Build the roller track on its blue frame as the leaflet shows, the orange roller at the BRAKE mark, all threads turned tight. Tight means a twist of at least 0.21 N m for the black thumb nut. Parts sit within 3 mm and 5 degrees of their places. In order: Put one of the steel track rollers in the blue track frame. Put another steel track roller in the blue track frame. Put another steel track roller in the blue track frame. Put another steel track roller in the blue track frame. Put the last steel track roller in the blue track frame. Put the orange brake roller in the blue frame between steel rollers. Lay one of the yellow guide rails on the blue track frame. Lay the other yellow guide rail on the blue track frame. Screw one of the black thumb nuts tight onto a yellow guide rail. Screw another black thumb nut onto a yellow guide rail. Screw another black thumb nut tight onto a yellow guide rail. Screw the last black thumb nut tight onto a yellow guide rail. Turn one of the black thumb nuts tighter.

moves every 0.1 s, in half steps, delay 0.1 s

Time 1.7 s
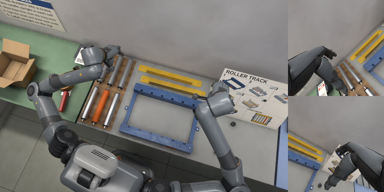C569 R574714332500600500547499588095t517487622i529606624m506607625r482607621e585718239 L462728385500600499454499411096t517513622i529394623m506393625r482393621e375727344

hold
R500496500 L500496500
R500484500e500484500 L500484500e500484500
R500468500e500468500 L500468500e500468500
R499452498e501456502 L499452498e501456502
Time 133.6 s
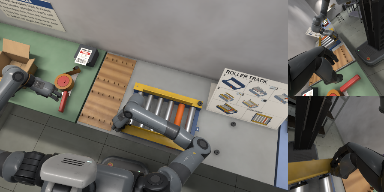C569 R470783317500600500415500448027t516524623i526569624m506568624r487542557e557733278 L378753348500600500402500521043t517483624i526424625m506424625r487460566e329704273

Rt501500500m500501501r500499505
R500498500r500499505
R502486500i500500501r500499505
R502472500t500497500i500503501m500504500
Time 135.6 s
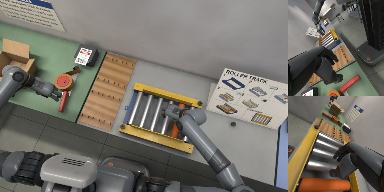C569 R536771325499600500426500567037t516520623i526574625m506574625r487540566e581697231 L378753348500600500402500521043t517483624i526424625m506424625r487460566e329704273

R609500507500560498500
R611500503500560498500
R612500499500560498500
R611502495500562500500
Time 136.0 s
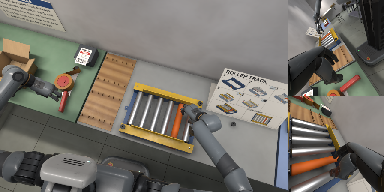C569 R560770326500600500462500592037t516520623i526574625m506574625r487540566e579681227 L378753348500600500402500521043t517483624i526424625m506424625r487460566e329704273

R611502493500562500500
R609500495500560498500
R611500497500560498500
R611502497500562500500
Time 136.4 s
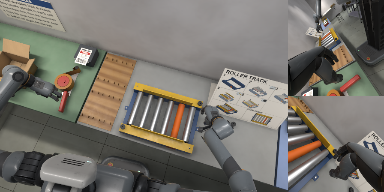C569 R583770325500600499506501600037t516520623i526574625m506574625r487540566e577672227 L378753348500600500402500521043t517483624i526424625m506424625r487460566e329704273

R611502497502562500500
R610502499502562498500
R610502499500562498500
R608502499500560500500
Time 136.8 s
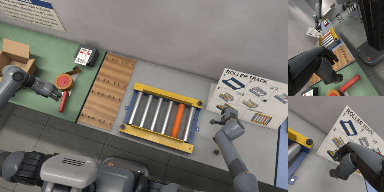C569 R608770325501600500550499587037t516520623i526574625m506574625r487540566e578677226 L378753348500600500402500521043t517483624i526424625m506424625r487460566e329704273

R598502499500554500500
R581508499500546498500
R557522501500534498500
R535538501500522500500e503554516
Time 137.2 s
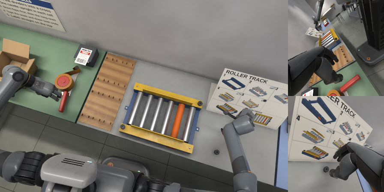C569 R628772324501600500578499562037t516520623i526574625m506574625r487540566e581691227 L378753348500600500402500521043t517483624i526424625m506424625r487460566e329704273

R516550501500512500500 Le500496502
R504556501
R500556500
R498554498
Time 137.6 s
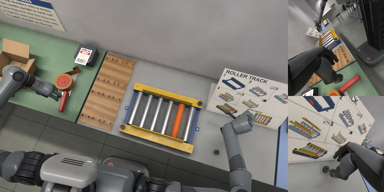C569 R631782324500600500583500556037t516520623i526574625m506574625r487540566e581702230 L378753348500600500402500521043t517483624i526424625m506424625r487460566e329703273

R498538498
R500522500
R500510500
hold
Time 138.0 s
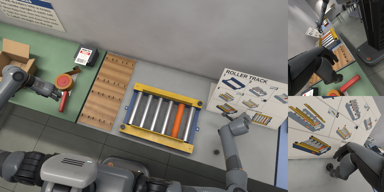C569 R631790324501600500583499556037t516520623i526574625m506574625r487540566e580708231 L378753348500600500402500521043t517483624i526424625m506424625r487460566e329703273

hold
R500506500
R500514500
R500526500500498500500
R502534500500498502500t500503500i500497500m500497500
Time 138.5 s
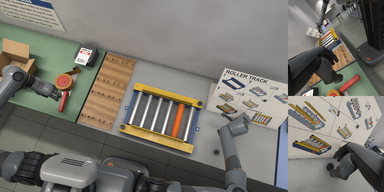C569 R631791324501600500583499556037t516520623i526574625m506574625r487540566e580710231 L378753348500600500402500521043t517483624i526424625m506424625r487460566e329703273

R502536500t500506500i499494500m500494500
R500532500
R498522500t500505500i499494500m500494500
R500512500t500504500i500495500m500495500
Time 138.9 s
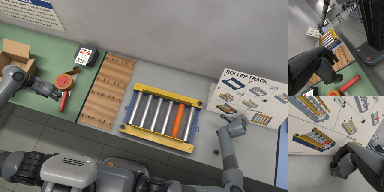C569 R631798324500600500582500557028t516524623i526569625m506569625r487540566e579715232 L378753348500600500402500521043t517483624i526424625m506424625r487460566e329703273

Rt500504500
Rt501504499i500497499m500497499
Rt502516495i499491497m500492496r500500498
Rt503526490i499486495m500487494r500500497
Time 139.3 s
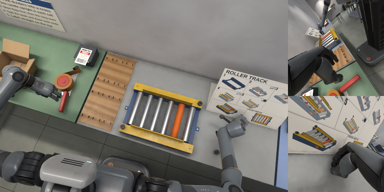C569 R631800324500600501582500557022t516526624i525566625m506565625r487540566e579716233 L378753348500600500402500521043t517483624i526424625m506424625r487460566e329703273

R500500498t502524492i499487496m500489495
R500490498i499486496m500488495r500500497
R500474500r500500497
R500446500t503522493i499487496m500489496
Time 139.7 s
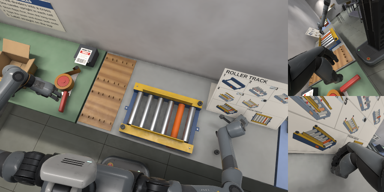C569 R631799324500600500582500557019t516529623i525564624m506564624r487540563e579716232 L378753348500600500402500521043t517483624i526424625m506424625r487460566e329703273

R502422500t503520494i499489497r500500497
R498408500t502518495i499490497m500491497
R493408503498496500500t502516495i499491497m500492497r500501497
R472412512498490500500t502515496m500493497
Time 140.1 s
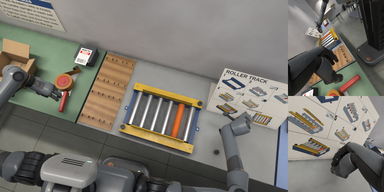C569 R631784324500600501582500557019t516528623i525564625m506564624r487541560e581705230 L378753348500600500402500521043t517483624i526424625m506424625r487460566e329703273

R447420522500484500500t502514497i499492498r500501498e499424496
R423442531500478500500m500493498r500501499e498442498
R405464537500472502500t502514496r500501499
R398482540500470502500m500494498r500501499
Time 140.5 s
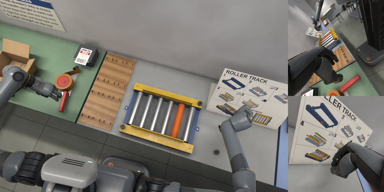C569 R620768328501600500575499566019t517528623i525564625m506564624r487542557e581690228 L378753348500600500402500521043t517483624i526424625m506424625r487460566e329704273

R400496540500470500500t501512497i499493498
R398500542500470500500t501511497m500495498
R398502540500470502500i500494498
R398500540500470502500
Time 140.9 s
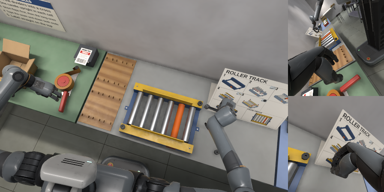C569 R599766337501600500559500581020t517528623i525564625m506564625r486543556e581692229 L378753348500600500402500521043t517483624i526424625m506424625r487460566e329703273

R398500540500470500500 L500500500
R398498540500468500500t501513497i499493498m500494498
R396498541500468502500t501514496i499492498m500493497
R396500541500470502500t501515496
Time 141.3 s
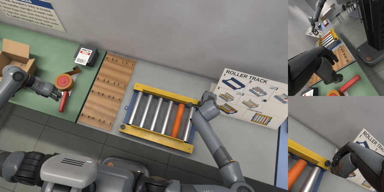C569 R577766345501600500539500592020t517528623i525564625m506564625r486543556e581701234 L378753348500600500402500521043t517483624i526424625m506424625r487460566e329703273

R396500541500470500500
R398498540500470500500e490538553
R396498541500470500500e487536558
R396500541502470500500e483536560
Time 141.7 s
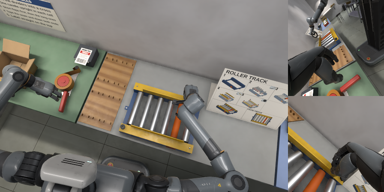C569 R554766354500600500517500598019t516528623i525564625m506564624r486543556e580711244 L378753348500600500402500521043t517483624i526424625m506424625r487460566e329703273

R398500540502468502500
R400498540500470502500
R398498540500470500500t502514497m500494498
R398500540500470500500
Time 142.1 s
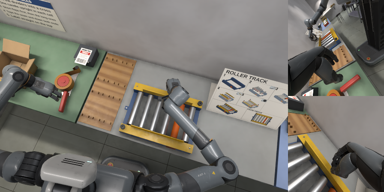C569 R532766363500600500495500600019t516528623i525564625m506564624r486543556e575718258 L378753348500600500402500521043t517483624i526424625m506424625r487460566e329703273

R398500540500470500500
R398502540500470500500t502513496i500493498
R399508538500470502500t502511497m500495498
R405520537502472502500t501510497i500494498
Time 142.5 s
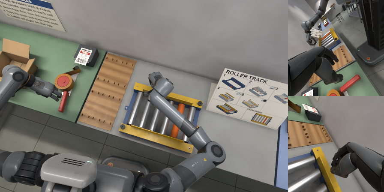C569 R510766372501600499472501596019t516528624i525564625m506564625r486543556e567723273 L378753348500600500402500521043t517483624i526424625m506424625r487460566e329703273

R415532533502474500500
R439540522502482500500t501512497e462510536
R466540513500490502500t501515496i499493498m500494498
R487530505t502517495i499491498m500493497
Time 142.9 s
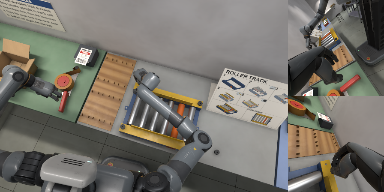C569 R492773379501600500455501589020t517528623i525564624m506564624r486543556e556726285 L378753348500600500402500521043t517483624i526424625m506424625r487460566e329703273

R498520500m500492497
R502510500502500500500
Rm500493497
R500500498t502515496i499492497
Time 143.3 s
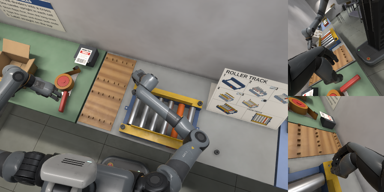C569 R491777380500600500454500589019t516528623i525564625m506564624r486543556e555728285 L378753348500600500402500521043t517483624i526424625m506424625r487460566e329703273

hold
R500500500t501514497m500494498
L500500498
Rt502516495m500493497
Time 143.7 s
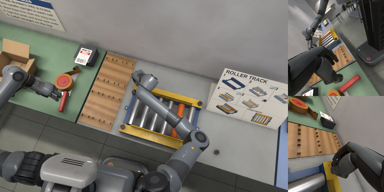C569 R491778379501600500454500589019t516528623i525564624m506564624r486543556e555728285 L378753348500600500402500521043t517483624i526424625m506424625r487460566e329703273

hold
R498504498t502515496m500493498
R495512497
R493516495t502517495i499491497m500492497
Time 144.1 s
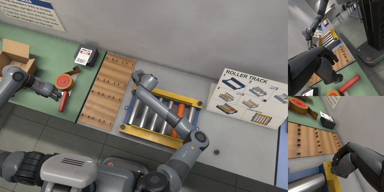C569 R490778379501600500454500589019t516528623i525564624m506564624r486543556e554728285 L378753347500600500402500521043t517483624i526424625m506424625r487460566e329703273

R493516495i499491498
R495514497t502516495
R500510500m500493497
R500506502
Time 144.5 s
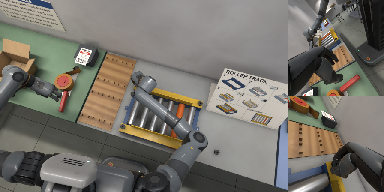C569 R489781379501600500454500589019t516528623i525564625m506564625r486543556e553730285 L378753347500600500402500521043t517483624i526424625m506424625r487460566e329703273

R502506502t502514496i499492497
R502504502
R500504502
R500504500t502516496
